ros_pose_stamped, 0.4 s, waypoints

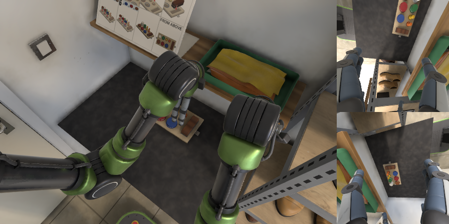R 542 -91 481, 17 0 -99, -98 12 -16, 126, tips 0 -76 146, 12 74 147, -12 74 147. L 542 89 481, 16 0 -99, 98 12 16, 126, tips 0 75 145, 12 -74 147, -12 -74 147. Base. Camera 212 -66 991, 43 30 -85, 59 -81 1
right_pose: {position: {x: 0.5420, y: -0.0908, z: 0.4814}, orientation: {x: -0.662, y: 0.745, z: -0.056, w: 0.062}}
right_gripper: {position: 0.1261}
right_thumb: {thumb_x: 0.0000, thumb_y: -0.0755, thumb_z: 0.1457}
right_index: {index_x: 0.0115, index_y: 0.0743, index_z: 0.1467}
right_middle: {middle_x: -0.0115, middle_y: 0.0737, middle_z: 0.1466}
left_pose: {position: {x: 0.5418, y: 0.0888, z: 0.4808}, orientation: {x: 0.660, y: 0.747, z: 0.052, w: 0.063}}
left_gripper: {position: 0.1261}
left_thumb: {thumb_x: 0.0000, thumb_y: 0.0747, thumb_z: 0.1452}
left_index: {index_x: 0.0115, index_y: -0.0738, index_z: 0.1466}
left_middle: {middle_x: -0.0115, middle_y: -0.0743, middle_z: 0.1469}
base: {forward: 0.0000, left: 0.0000, turn_left: 0.000}

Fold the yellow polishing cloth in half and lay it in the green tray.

right_pose: {position: {x: 0.4811, y: -0.0915, z: 0.4073}, orientation: {x: -0.664, y: 0.746, z: -0.032, w: 0.034}}
right_index: {index_x: 0.0115, index_y: 0.0739, index_z: 0.1472}
right_middle: {middle_x: -0.0115, middle_y: 0.0738, middle_z: 0.1469}
left_pose: {position: {x: 0.4799, y: 0.0884, z: 0.4068}, orientation: {x: 0.661, y: 0.749, z: 0.028, w: 0.037}}
left_thumb: {thumb_x: 0.0000, thumb_y: 0.0749, thumb_z: 0.1452}
left_index: {index_x: 0.0115, index_y: -0.0739, index_z: 0.1470}
left_middle: {middle_x: -0.0115, middle_y: -0.0734, middle_z: 0.1470}
base: {forward: 0.0000, left: -0.0002, turn_left: 0.000}
